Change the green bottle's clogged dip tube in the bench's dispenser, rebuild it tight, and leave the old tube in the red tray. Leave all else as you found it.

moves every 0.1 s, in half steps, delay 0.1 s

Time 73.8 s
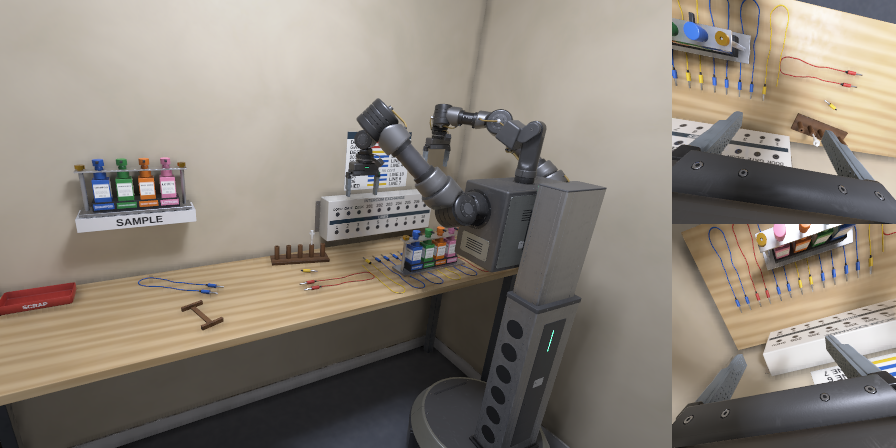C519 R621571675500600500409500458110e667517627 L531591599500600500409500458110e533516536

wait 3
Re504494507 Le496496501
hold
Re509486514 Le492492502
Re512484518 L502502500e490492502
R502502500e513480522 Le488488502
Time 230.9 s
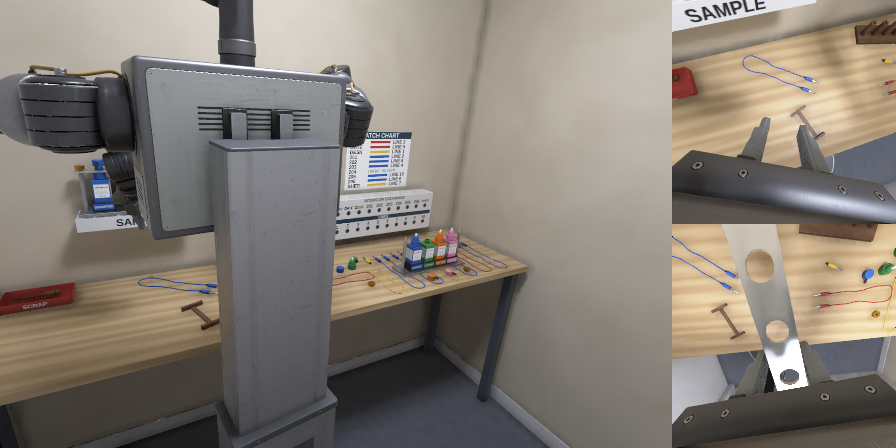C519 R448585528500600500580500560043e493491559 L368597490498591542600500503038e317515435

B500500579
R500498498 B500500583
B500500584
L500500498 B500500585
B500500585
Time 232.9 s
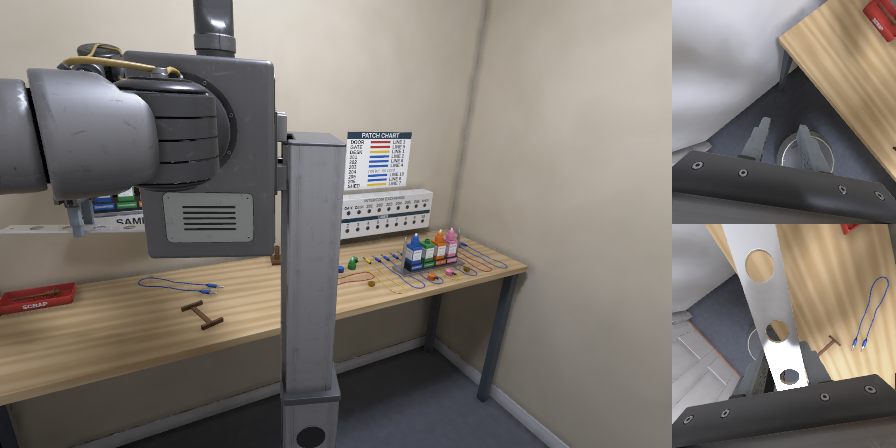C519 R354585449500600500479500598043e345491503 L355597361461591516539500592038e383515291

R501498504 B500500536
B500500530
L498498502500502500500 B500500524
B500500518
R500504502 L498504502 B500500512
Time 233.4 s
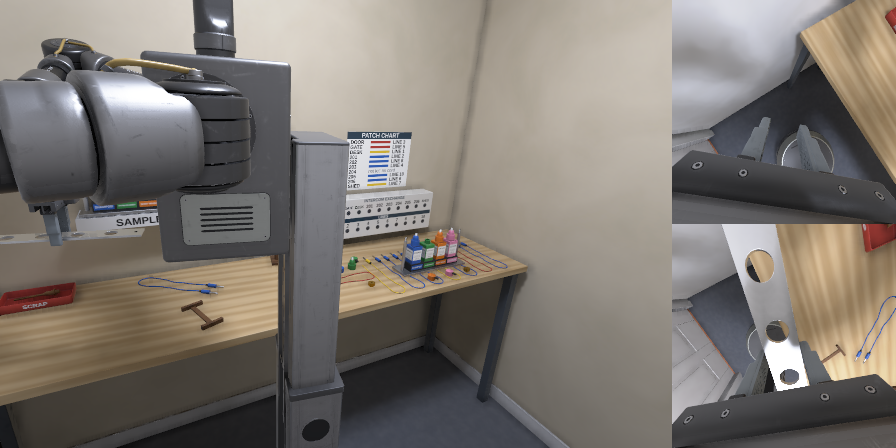C519 R351585437500600500469500595043e336491490 L361597350460591513530500595038e396515283

hold
L500504502 B497500501
R500500502 B491500499
B484500499
B477500499
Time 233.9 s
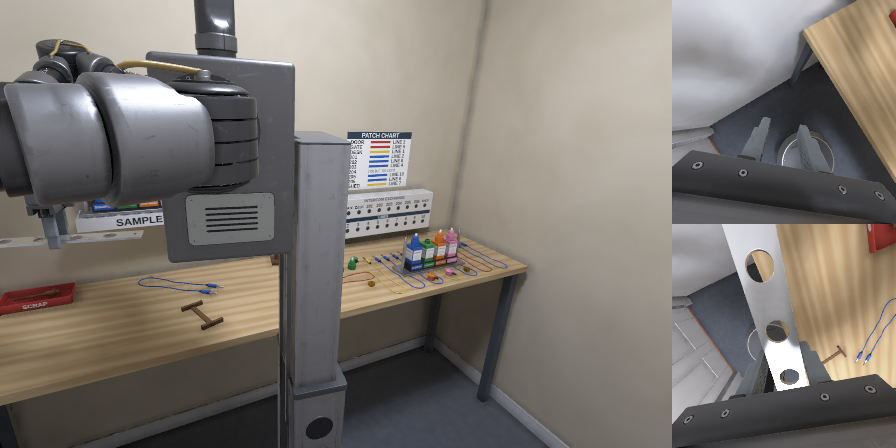C519 R353586437500600500468500595043e339491490 L364598350460591512529500596038e401516284

B470500500
B464500500
B458500500
B452500500
B448500500
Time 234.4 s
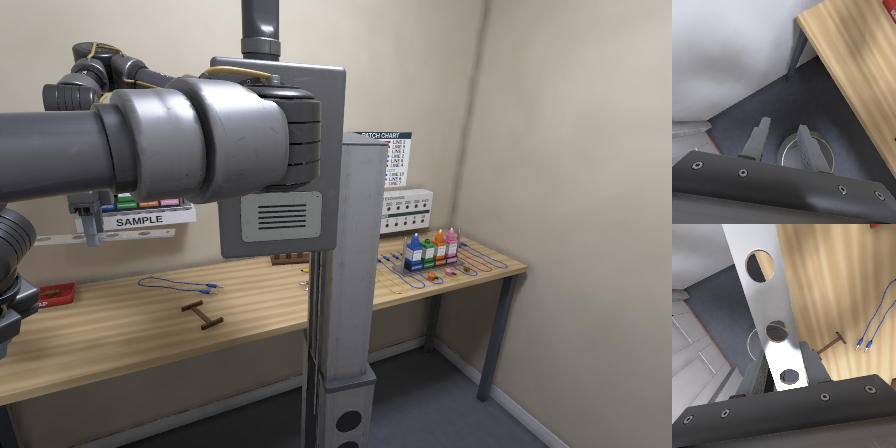C519 R373586444500600500468500595043e358491497 L384598356460591512529500596038e420516290

B442500500
B438500500
B435500501
B432500501
B429500500
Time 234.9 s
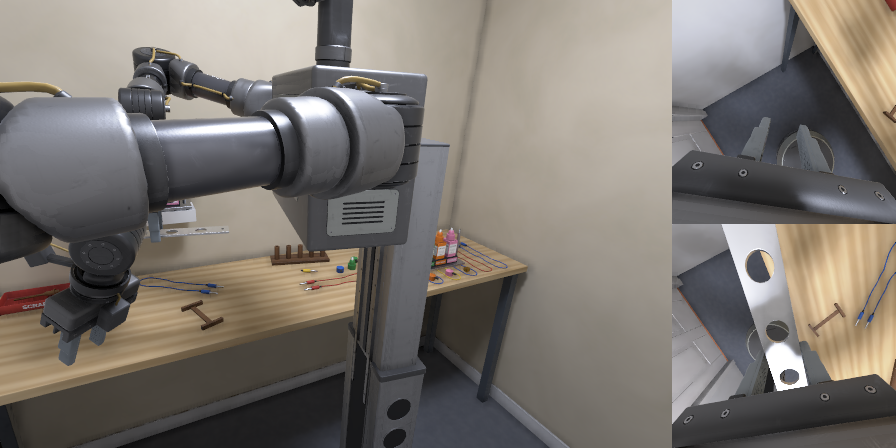C519 R405586454500600500468500595043e390491507 L416597367460591512529500596038e452516301

B428500500
B427500500
B427500500
B426500500
B428500500
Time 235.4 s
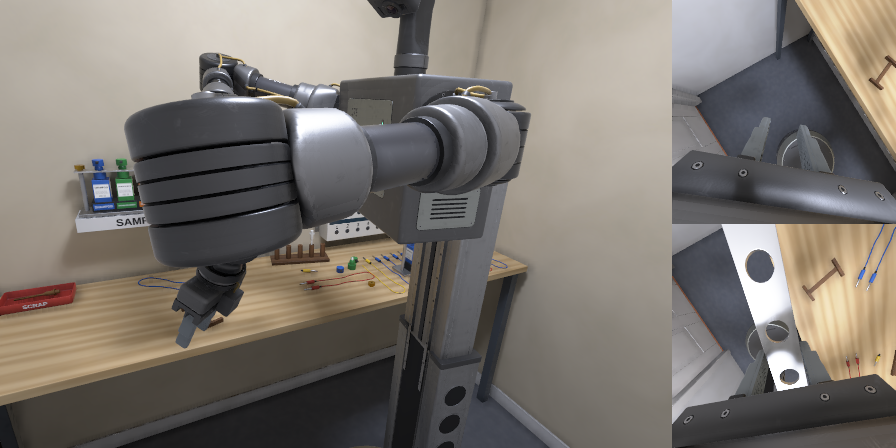C519 R443586467500600500468500595043e428491519 L454597379460591512529500596038e490516313

B430500500
B432500500
B434500500
B439500500
B443500500
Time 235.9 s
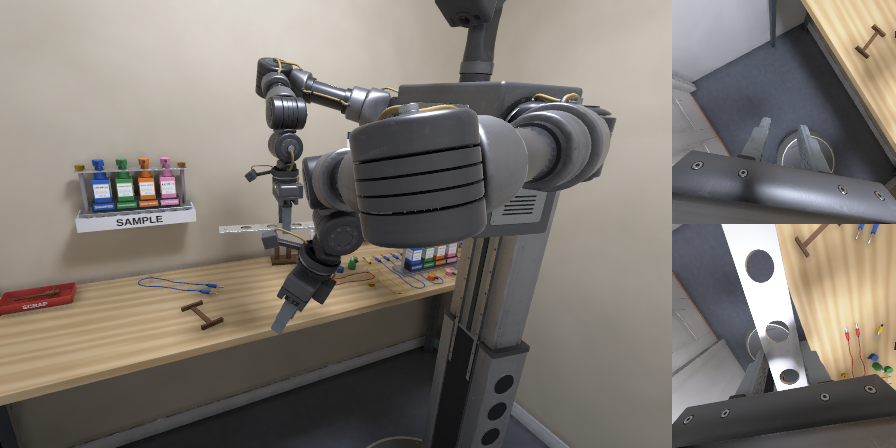C519 R477586478500600500468500595043e462491530 L488597391459591512529500596038e524516324

B448500501
B453500501
B459500500
B464500500
B471500500
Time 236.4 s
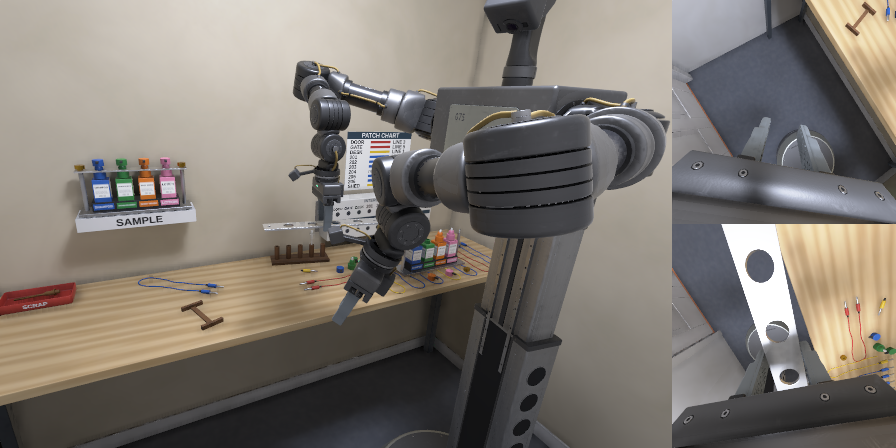C519 R501586485500600500468500595043e485491538 L511597398459591512529500596038e547516332

B478500500
B485500500
B491500500
B497500499
B501500495
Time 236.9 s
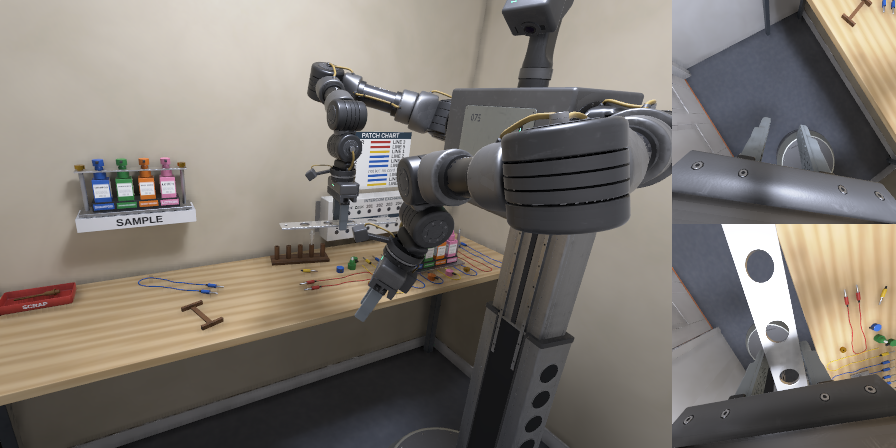C519 R508586488500600500468500595043e492491540 L518597400459591512529500596038e554516334

B501500489
B500500482
B500500477
R503492504 L503492504 B500500471
B500500465
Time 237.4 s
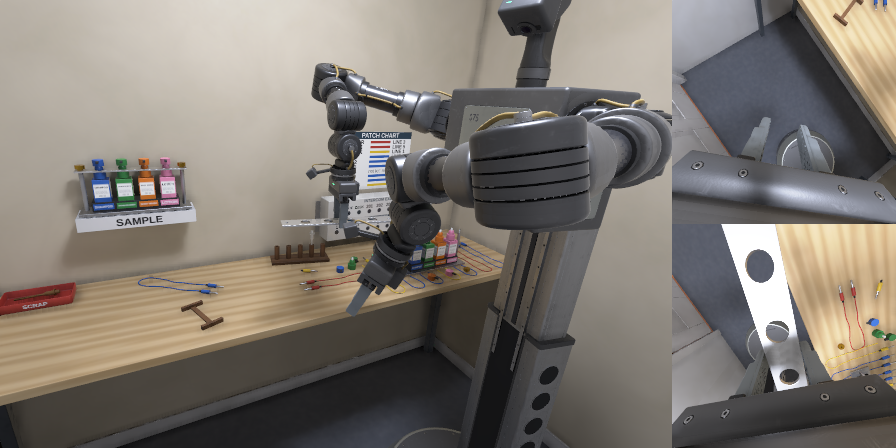C519 R509586495500600500475500597043e497491549 L513597407460591515535500594038e545516339

R500496502 L498496502 B500500460
B500500456
B500500450
B500500444
B500500441
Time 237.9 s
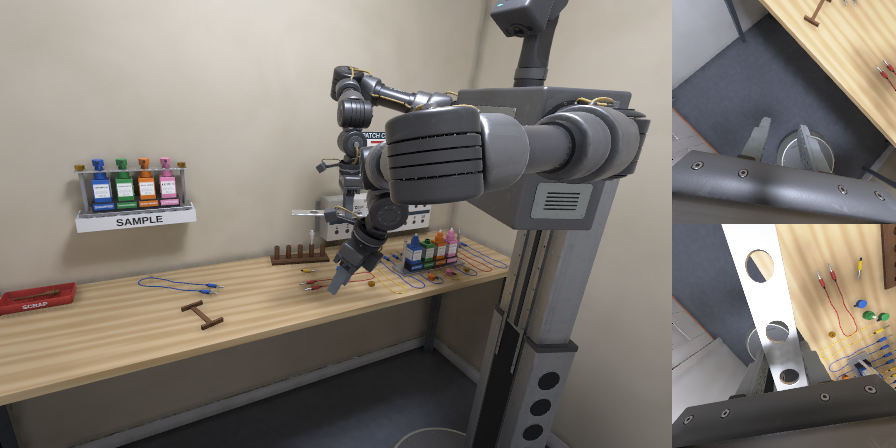C519 R515585514500600500492500600043e514491569 L504597427464591522551500586038e524515354

R502498502 B500500437
B500500432
B500500428
L500500502 B500500425
B500500423
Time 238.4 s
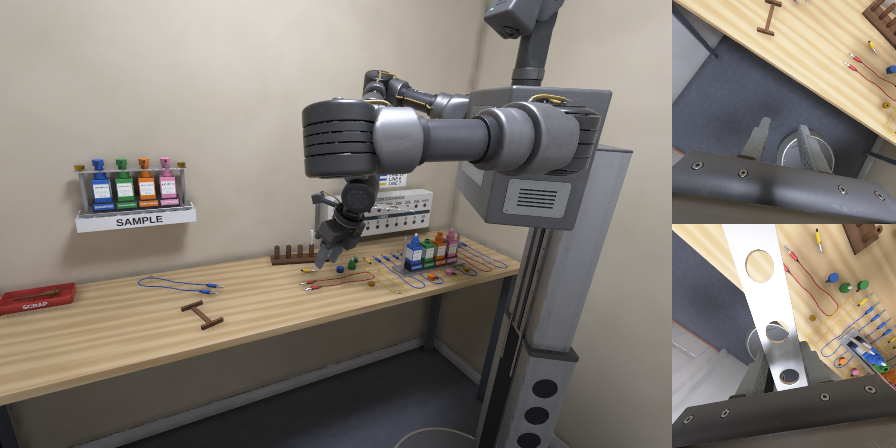C519 R531585539500600500518500598043e544491593 L498597458470591530572500570038e498515382

R502498502 B500500421
B500500418
B500500416
B500500414
B500500414
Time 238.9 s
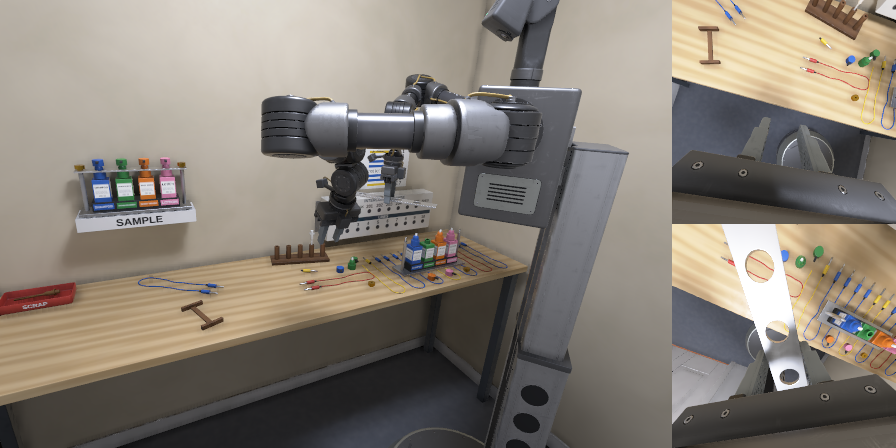C519 R558585563500600500547500588043e586491610 L502597495481591538589500545038e478515423

B500500412
B500500414
B500500413
B500500414
B500500415
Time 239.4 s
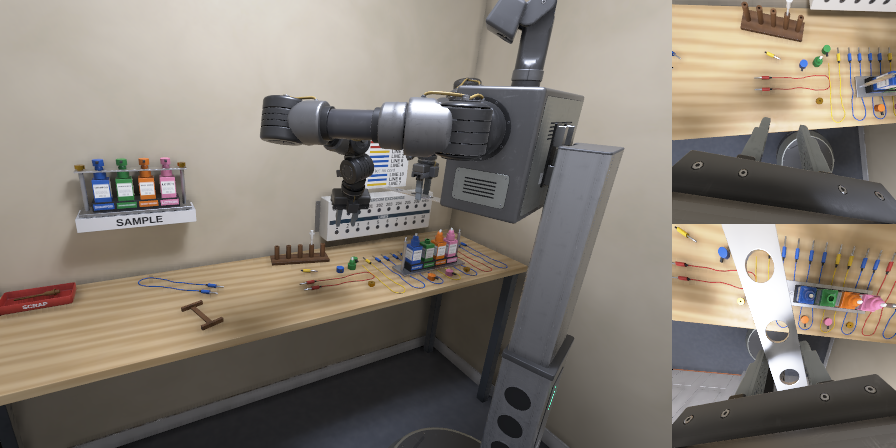C519 R592585577500600500573500569043e634491613 L517597532494591542599500514038e472515471

B500500418
B500500419
B500500421
B500500424
B500500428
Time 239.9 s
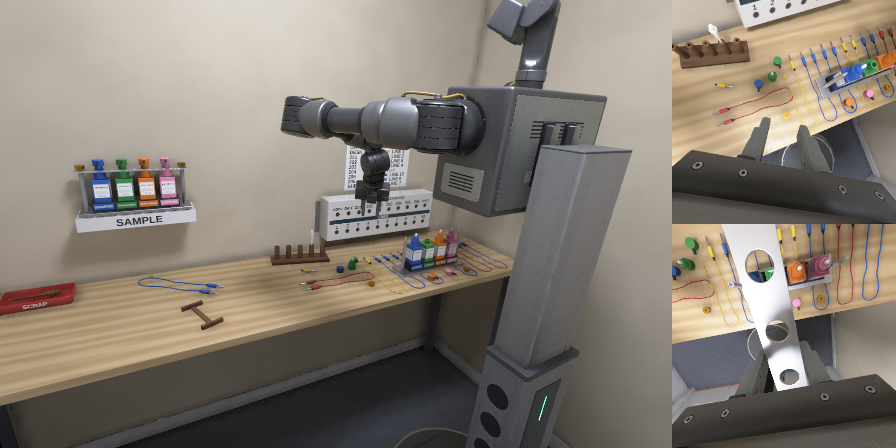C519 R626585580500600500590500544043e677491602 L541597559507591542599500484038e480515514

B500500432
B500500436
B500500439
B500500444
B500500449
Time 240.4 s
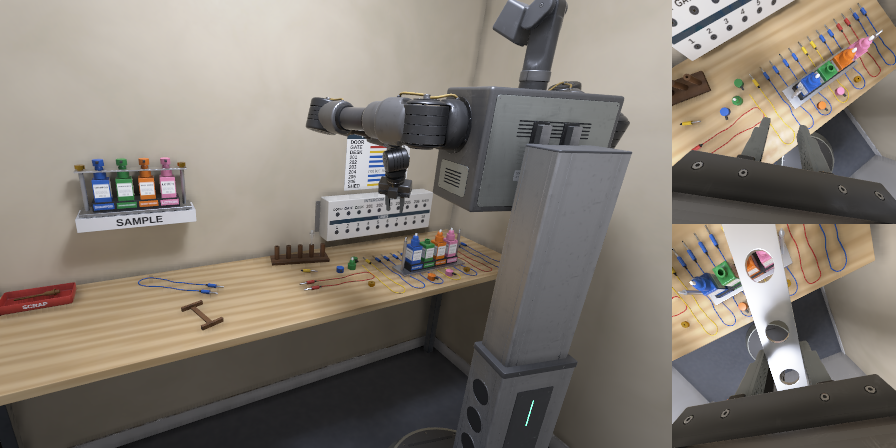C519 R653585575500600500598500522043e707491585 L565597575516591539592500461038e495515546

L498500498 B500500454
B500500459
R496498499 B500500465
B500500470
L498500498 B500500476
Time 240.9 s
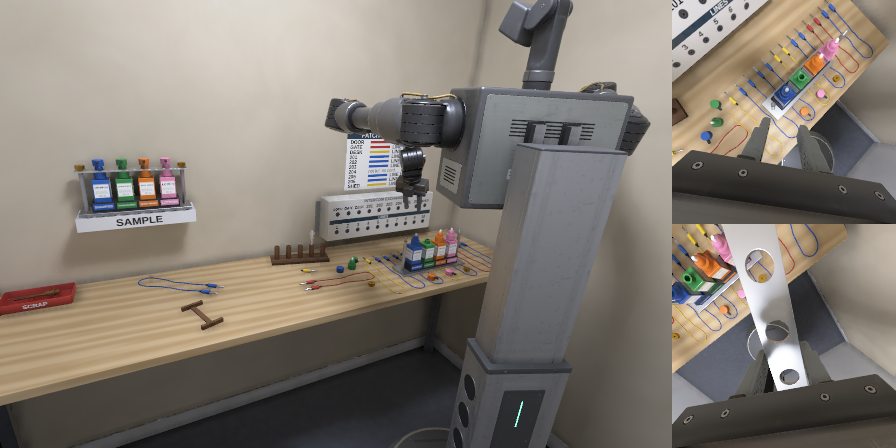C519 R669585569500600500600500507043e723491571 L582597581522591536585500448038e508515563

B500500482
R498504500 L498504498 B500500488
L498504498 B500500494
R498502500
hold
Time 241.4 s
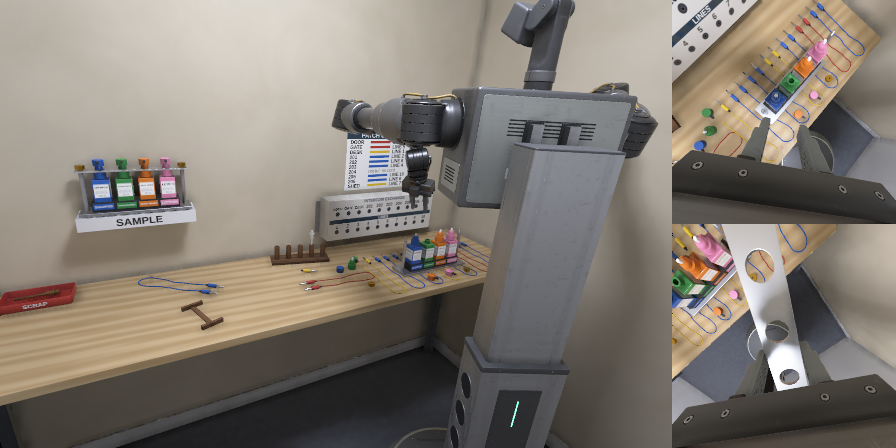C519 R673586567500600500600500503043e727491567 L586597583523591535583500445038e512516567

hold
hold
hold
L464508514500494500500
L426520527502490500500
L399530535502486498500
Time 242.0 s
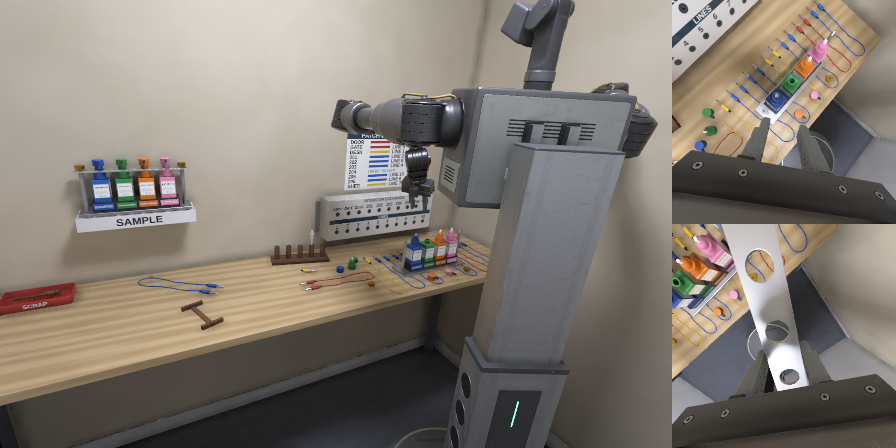C519 R673586567500600500600500503043e727491567 L582598584522591536585500447038e505518563

L393532536504486497500
L391532537504486497500
L395530538504486499500e425516432
L398530539502486500500e434510436
L400530539502486500500e445508442
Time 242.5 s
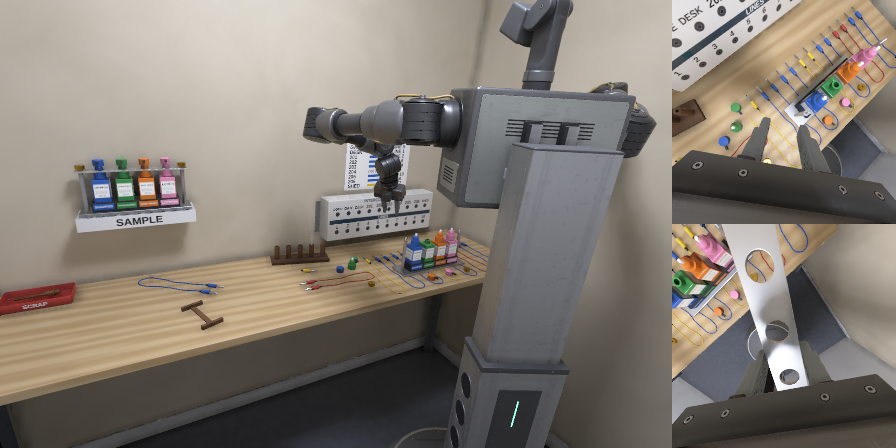C519 R672586567500600500600500503043e727491567 L556606593519589540590500457038e485523547

L395534538502484500500
L393532538504484499500
L393532536504486499500
L395530536504486499500
L397532537502486500500
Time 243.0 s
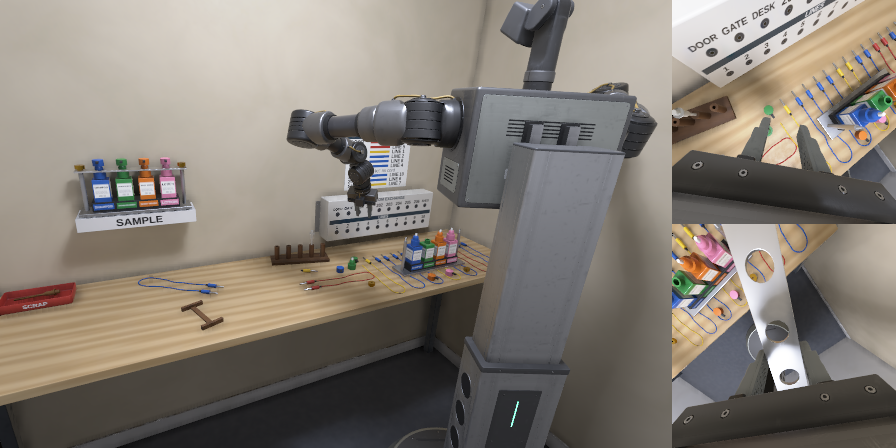C519 R672586567500600500600500503043e727491567 L530614602515589544595500468038e476527534

L398530539502486500500
L398530539504486499500
L397532537504484499500
L395532536504484499500e499508496
L397530535504486499500
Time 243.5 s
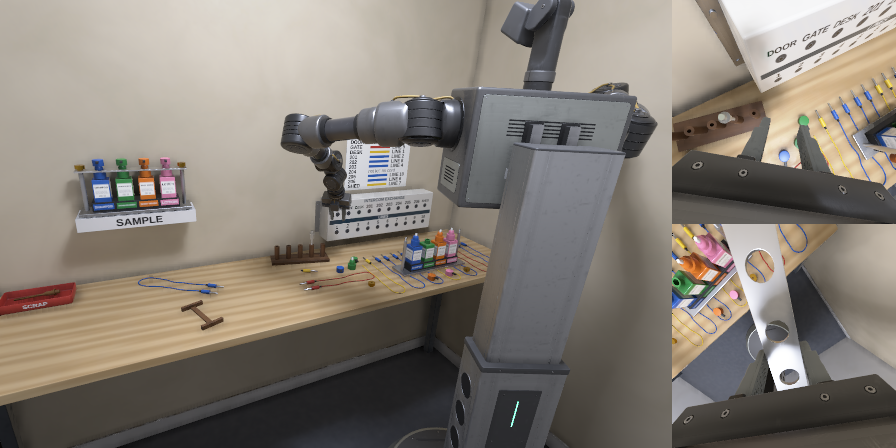C519 R672586567500600500600500503043e727491567 L504622612509588547598500481038e474530531

L399528537504486499500
L409528533502486502500
L443516522
L477506509
hold
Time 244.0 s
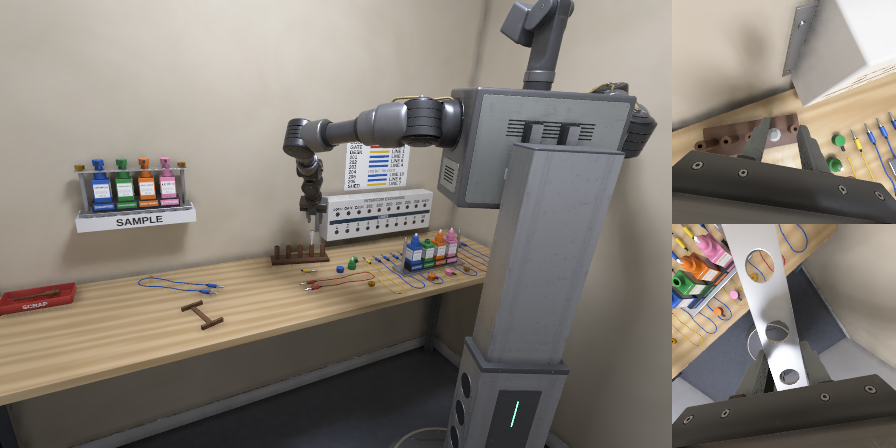C519 R672586568500600500600500503043e727491567 L484628619505587550599500490038e476533533

hold
hold
hold
hold
hold
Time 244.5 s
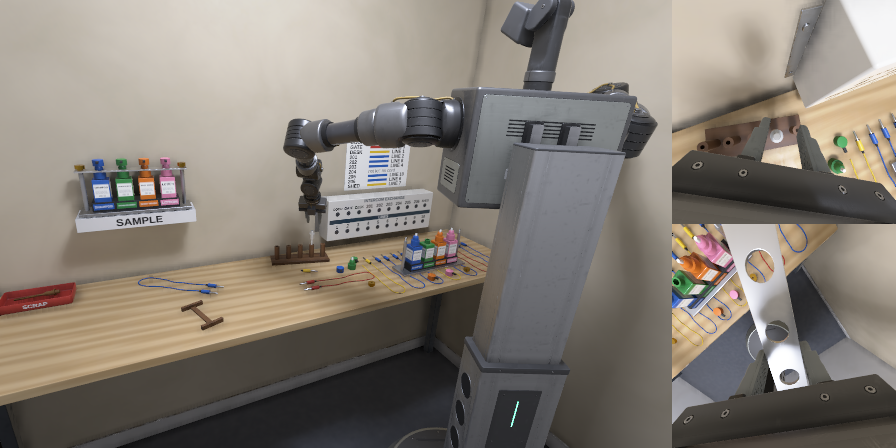C519 R672586567500600500600500503043e727491567 L484628619505587550599501490038e476533533

L500498500
hold
hold
hold
L496500489
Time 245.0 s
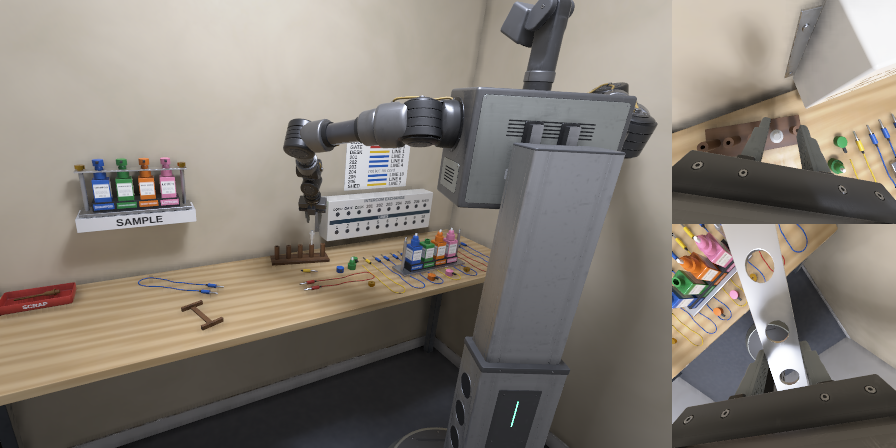C519 R672586567500600500600500503043e727491567 L484628619505587550599501490038e476533533

L491502477500500498500
L492502479
hold
hold
L500500500
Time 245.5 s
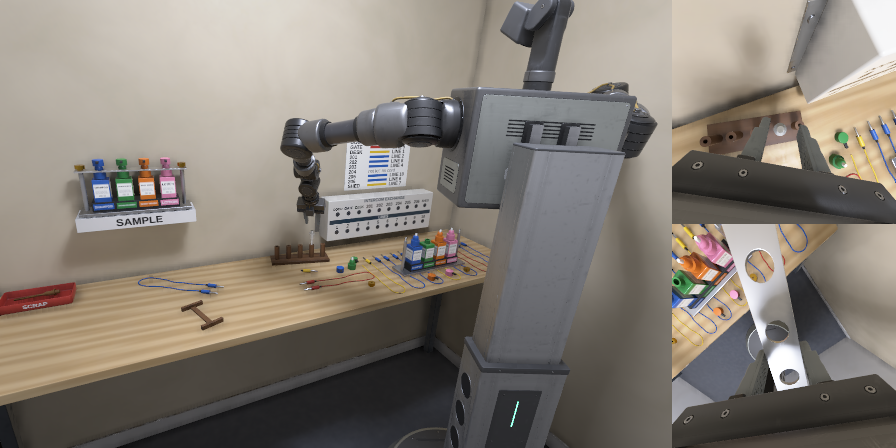C519 R672586567500600500600500503043e727491567 L483628616505587550599500490038e474532530

hold
L500514498
L499538496
L499552496
L500552498
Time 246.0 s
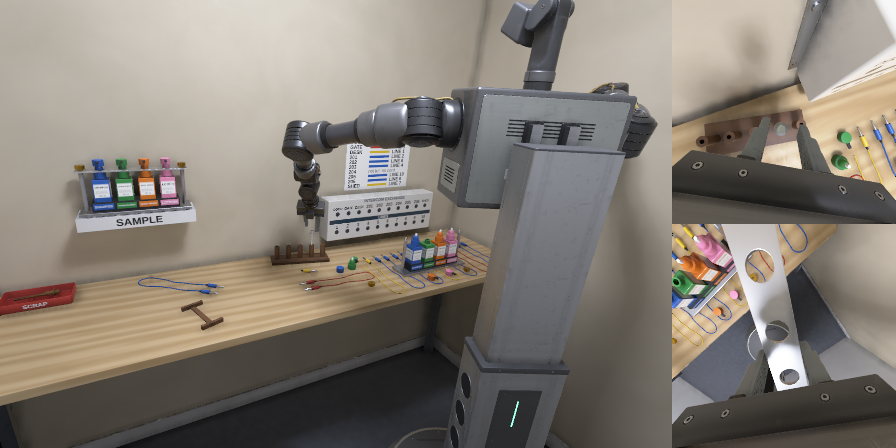C519 R672586567500600500600500503043e727491567 L483634616505587549599500490038e476536531

L500536500
hold
hold
hold
L500500498500498502462
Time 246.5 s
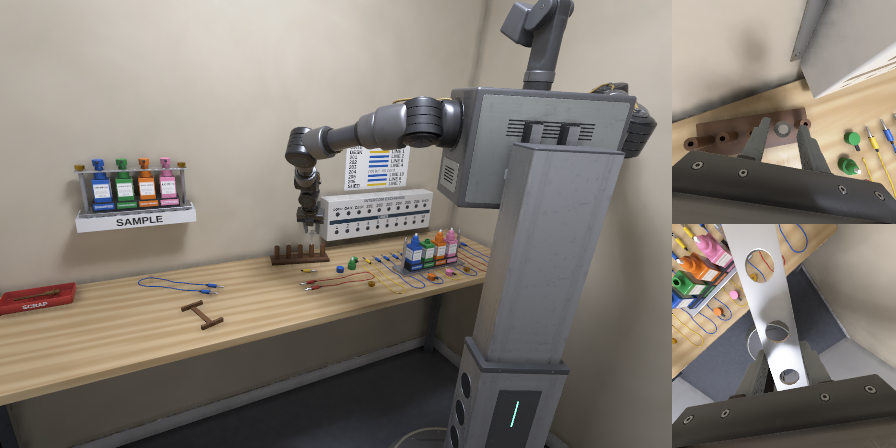C519 R672586567500600500600500503043e727491567 L483639616505587550599500490038e478539532

hold
L500500500500500500500
hold
hold
hold
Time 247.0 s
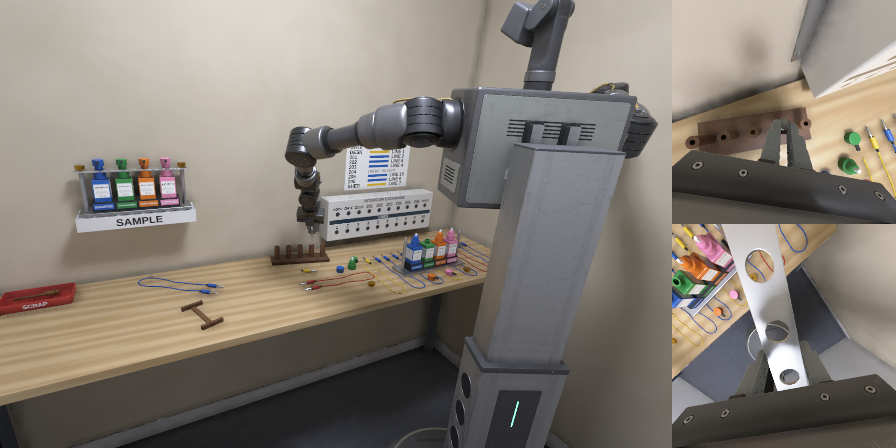C519 R672586567500600500600500503043e727491567 L483639615505587550600500490010e477539532

hold
hold
L500472502
L500440502
L498416502
L505414497
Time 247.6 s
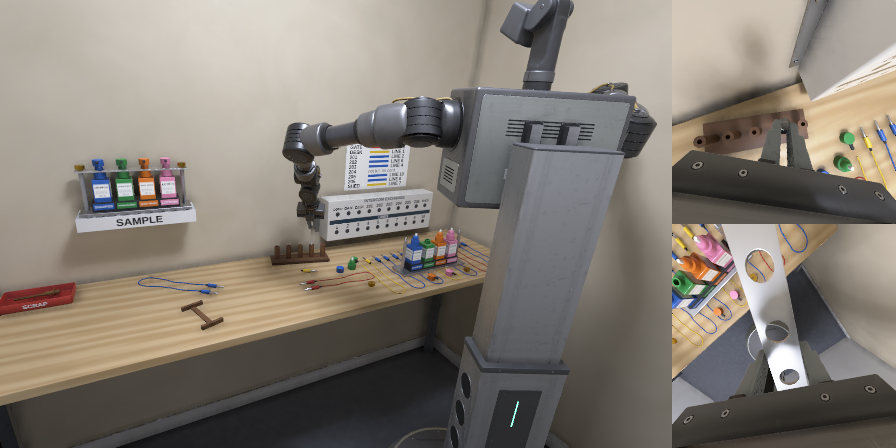C519 R672586568500600500600500503043e727491567 L482630616505587550600500490010e474533530

L529424494
L558438492
L586454491e499476506
L602466487e505482513
L614470487e511486522
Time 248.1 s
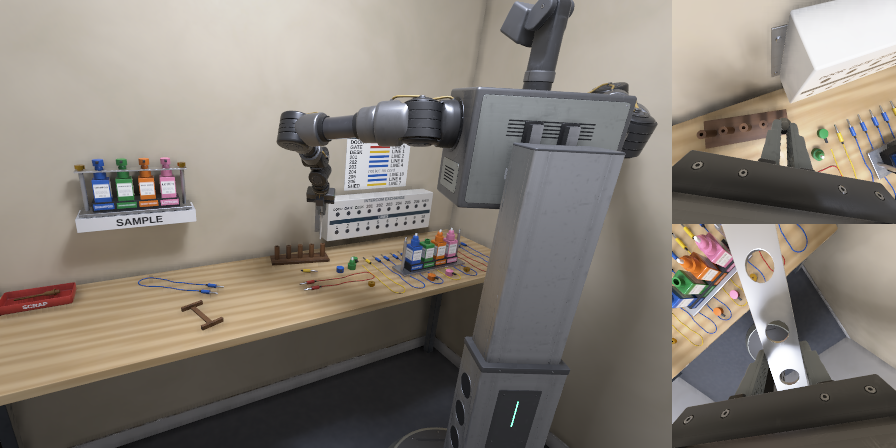C519 R672586567500600500600500503043e727491567 L497615614505587550600500490010e472526528

L613472485
L613472485
L613472485
L613472485
L615472485
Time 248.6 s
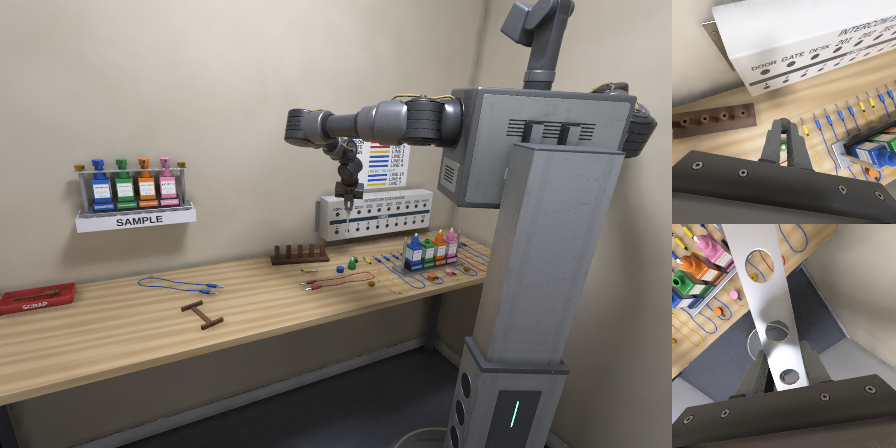C519 R672586567500600500600500503043e727491567 L525608610505586550600500490010e478525538

L613472485e554488566
L613472485e562484571
L611472485e572484573
L613472485e583484575
L613472485
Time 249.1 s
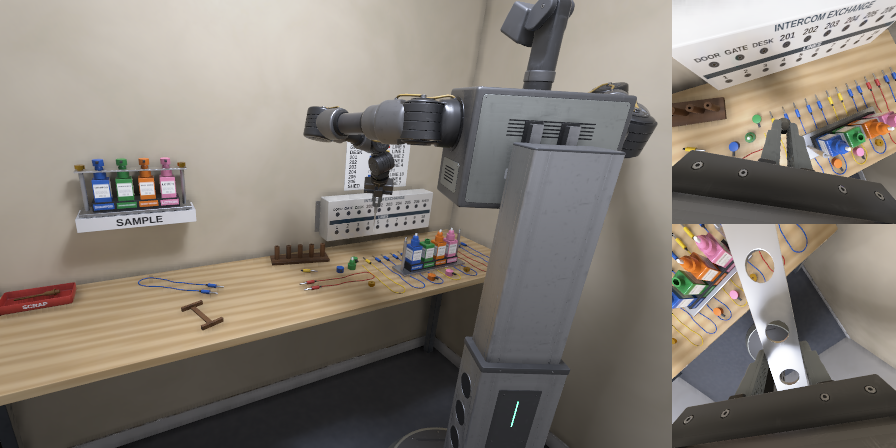C519 R672586567500600500600500503043e727491567 L553601607505587550600500490010e494522555

L613470485
L615470485e612464569
L615470485e628436566
L613472485e634422554
L613472483e639424543
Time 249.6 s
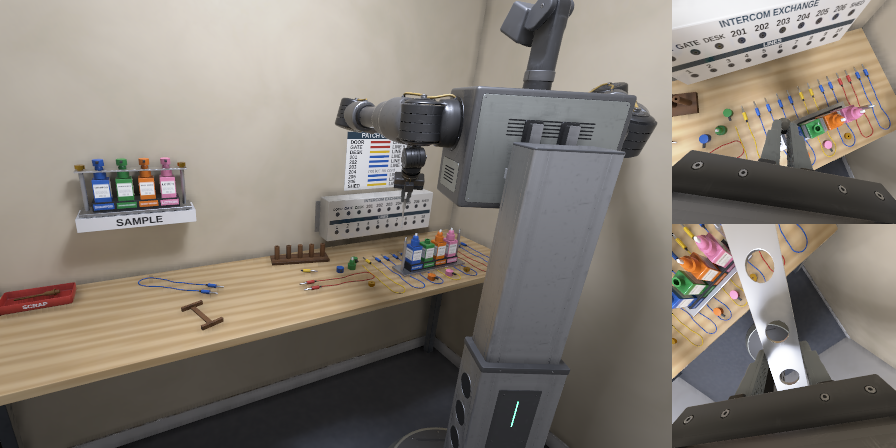C519 R672586567500600500600500503043e727491567 L581594604505587550600500490010e522510571

L613470483500502500500e632434528
L613470483e638440517
L611472485e630448506
L609478486
L591496487
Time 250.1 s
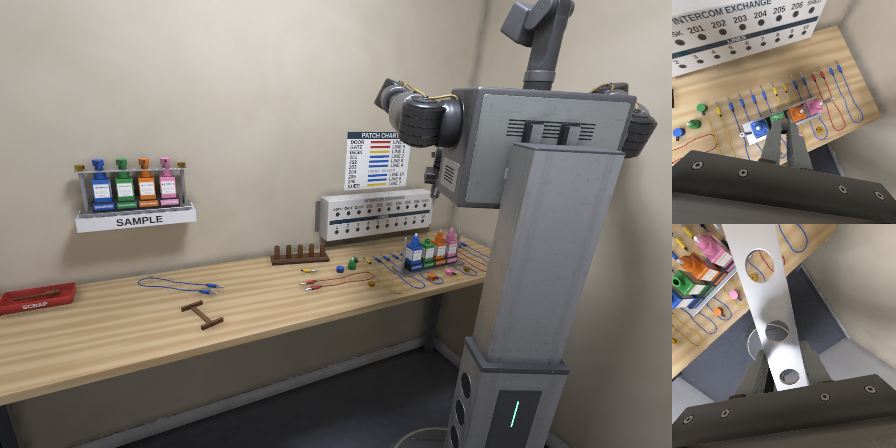C519 R672586567500600500600500503043e727491567 L609588600505587550599500489010e554497576

L567514490
L536518495
hold
hold
hold
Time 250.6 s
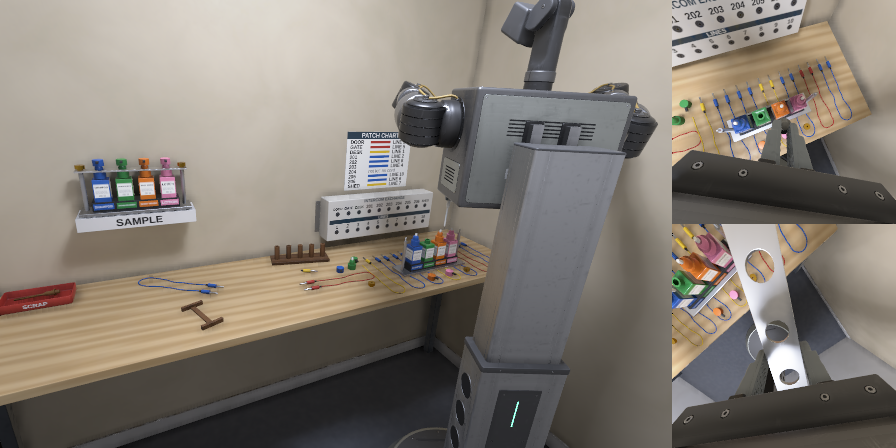C519 R672586568500600500600500503043e727491567 L618590599505587550599500489010e564499575

hold
hold
L483518497500496500500
L462538495500492500500
L448550494500490500500
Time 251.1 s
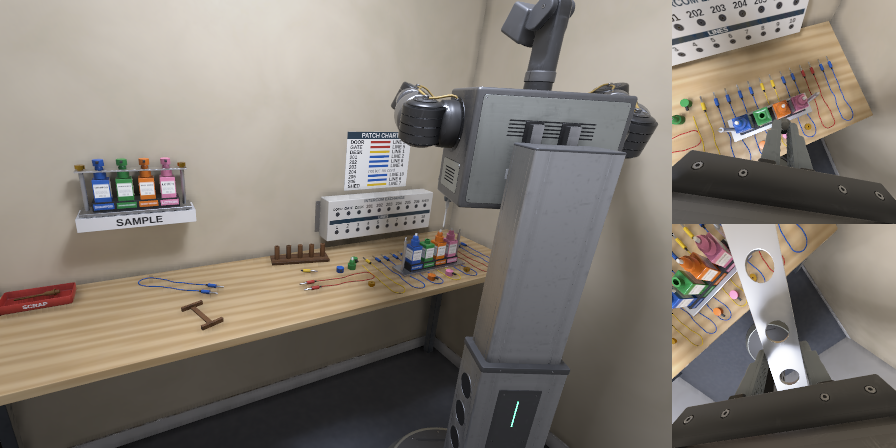C519 R673586567500600500600500503043e727491567 L615593598504587550600500492010e562502576

L450548494500492500500
L468530494
L487512497500498502500
hold
hold
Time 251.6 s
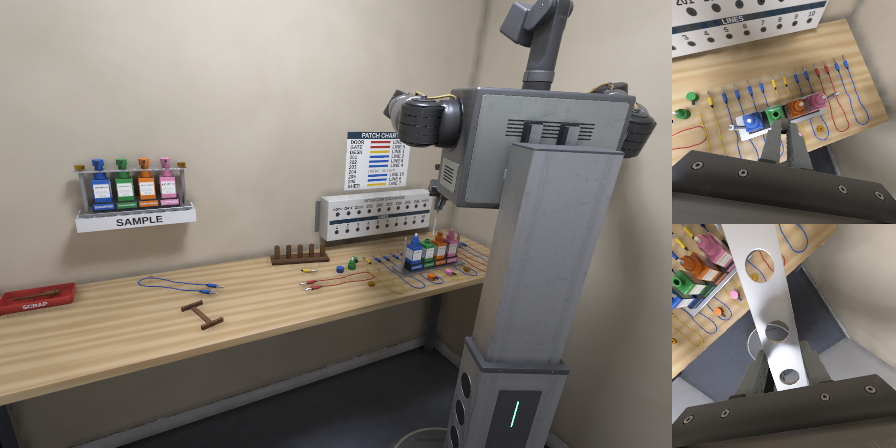C519 R672586567500600500600500503043e727491567 L608600598502587550600501496010e558507577

hold
hold
hold
L498498500
L498498500
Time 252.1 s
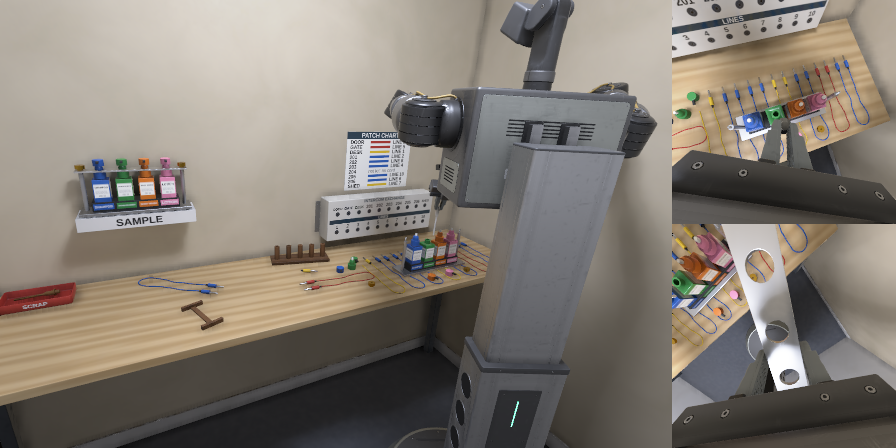C519 R672586567500600500600500503043e727491567 L608600598502587550600501496010e558507577

hold
L500500498
hold
hold
hold
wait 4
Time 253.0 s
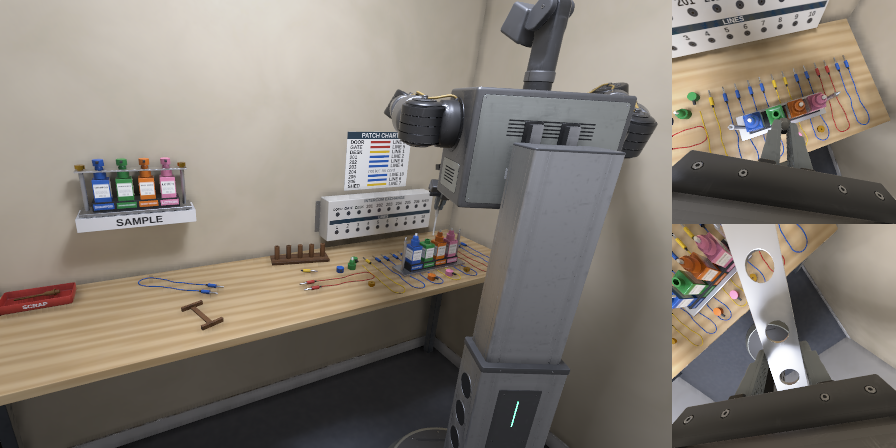C519 R672586567500600500600500503043e727491567 L608600598502587550600501496010e558507577

L493510524
L487522546500500498500
L484530552
L486528542
L493526524
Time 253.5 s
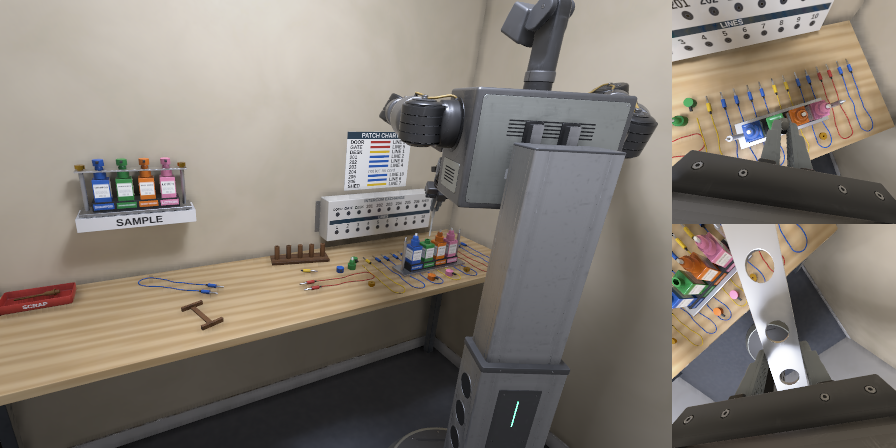C519 R672586568500600500600500503043e727491567 L606605606502587550600500496010e553511577

L498524509
L502522500
L501520496
L500512498
hold
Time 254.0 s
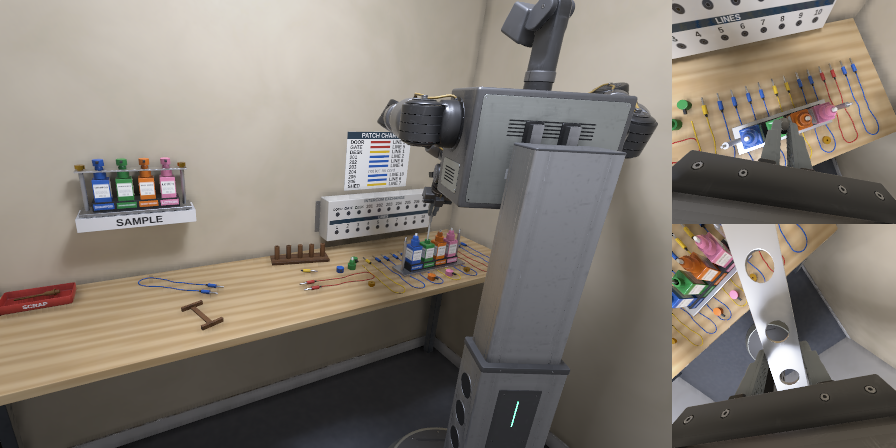C519 R672586567500600500600500503043e727491567 L606610607502587550600500496010e553515577

hold
hold
hold
hold
hold
L502500500
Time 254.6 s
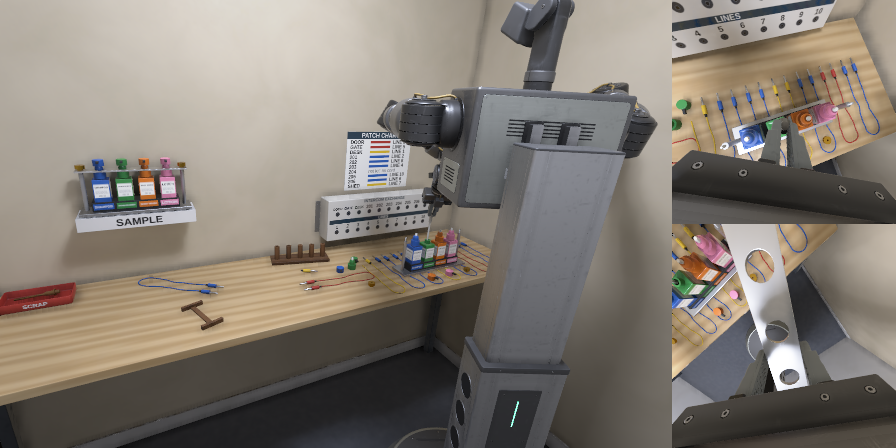C519 R672586567500600500600500503043e727491567 L606610607502587550600500496010e553515577

hold
hold
hold
L500530498e508516498
L500564500
L500586498
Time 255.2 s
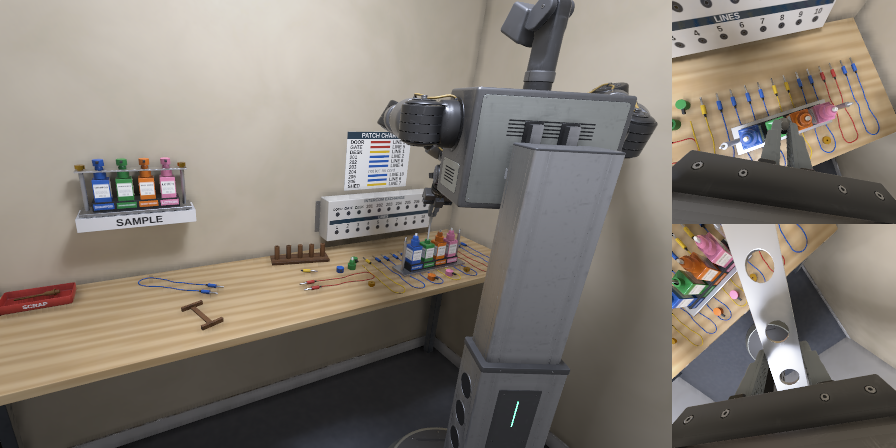C519 R672586567500600500600500503043e727491567 L606613607502587550600500496010e554519577

L500586500
L500574500
L500560498
L500544498
L500530498
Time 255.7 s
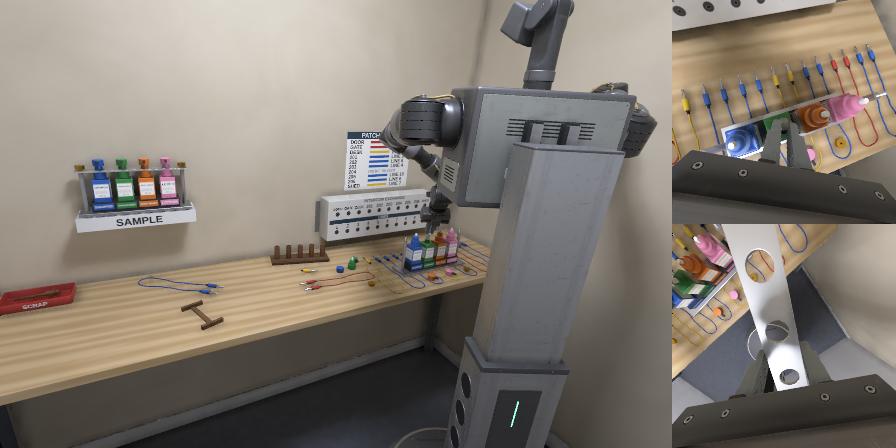C519 R672586568500600500600500503043e727491567 L606632607502587550600500496010e556532575

L500516500
hold
hold
hold
L498500498500500500528
hold
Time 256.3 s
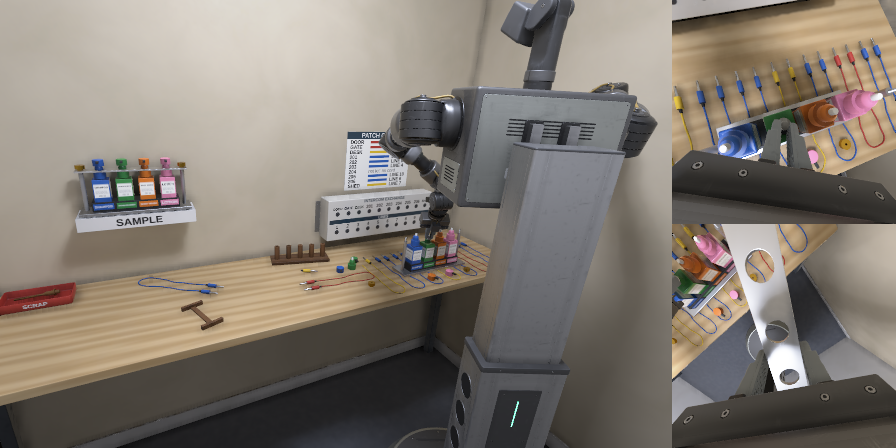C519 R672586567500600500600500503043e727491567 L606635607502587550600500496010e556534575

hold
hold
hold
hold
L500494500
